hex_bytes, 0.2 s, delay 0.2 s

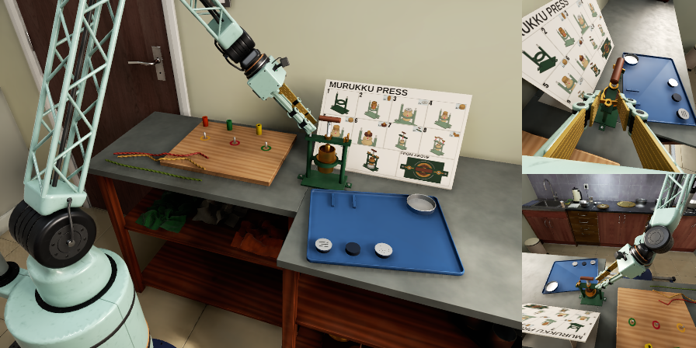R 140 580 1124, 66 74 -12, -18 0 -98, 39. Base. Camera 806, -2 57 82, 100 3 0

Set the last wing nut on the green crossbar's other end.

7E47FD814800800800CD7800800800
